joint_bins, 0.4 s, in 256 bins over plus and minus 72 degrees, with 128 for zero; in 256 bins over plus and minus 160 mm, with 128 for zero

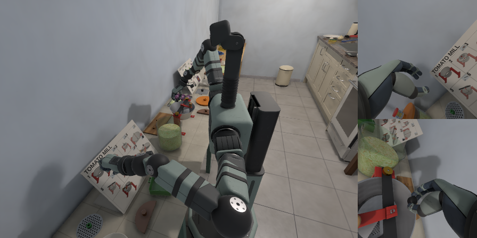R joints 170 27 -60 119 -38 -26 -70, 346 -447 991, 1 0 -100, 91 42 1, 16, tips 13 24 104, 20 53 106, 5 53 104, -9 36 47. L joints 170 78 27 122 36 10 -65, 522 305 1102, 49 -13 -86, -83 23 -51, 30, tips 13 -18 105, 20 -61 105, 5 -61 105, -8 -34 55. Torso joints 701. Base. Camera 190 714 1629, 11 -81 -57, -99 -9 -5

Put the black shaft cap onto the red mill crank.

118 125 113 133 107 127 117 5 128 128 128 128 128 128 128 128 128 128 128 128 128 128 128 128 128 128 128 97 128 128 128 128 128 128 128 128 128 128 128 128 128 128 128 128
